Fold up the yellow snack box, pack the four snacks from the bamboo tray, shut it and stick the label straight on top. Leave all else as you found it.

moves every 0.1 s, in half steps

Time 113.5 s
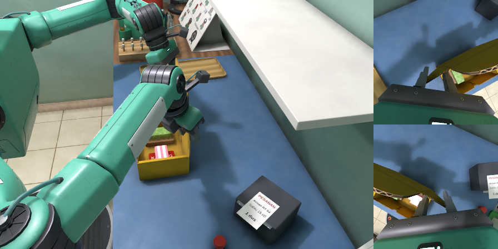C541 R501637397528592527572499431031e449593297 L490637458536592484457501410031e433605550

R474496498500534500485 L474498494500466500485
R474496504500538500500 L475498488500462500500
R475498508500538500491 L479498485500460500491
R479498515500538500500e514476523 L485498481500460500500
R487498511500540500497 L491498487500460500497
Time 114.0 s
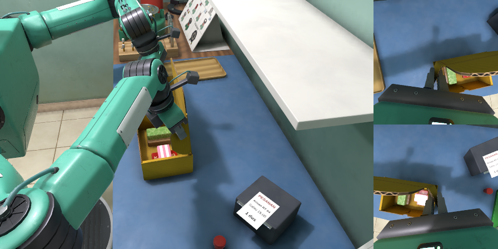C541 R495637398535592518547500412009e450589300 L485637454539592496489501401008e436602544

R489498513500540500500 L495498488500462498500e518484469
R493498510500540500500 L497498492500460498503
R493498510500538500500 L497498492500462500500
R496498506500526500500 L498498496498474500500
R498498504
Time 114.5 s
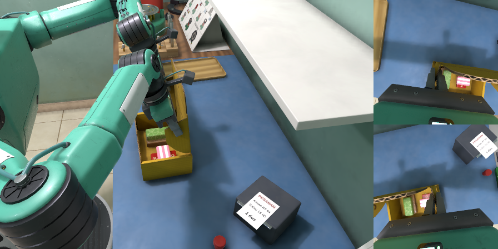C541 R494637400538592507517500401006e454585306 L485637452539592508520500402006e441599537

hold
hold
R496498504500508498500 L496498500500494500500
R496498506500516498500 L496498498500484500500
R495498508500526500500 L498498494500474500500
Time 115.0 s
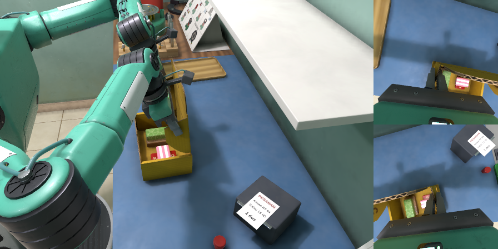C541 R494637401539592505511500401005e455584308 L484637452538592509525499403006e441599536

R497498510500532500500 L501498492500468500500e512480469
R497498508500524500500 L498498494500476500500e508480478
R494496500500508500525 L494496502500492500525
R483486479500486500500 L477486516500514500500
R471478460500470500500 L458474531500530500500
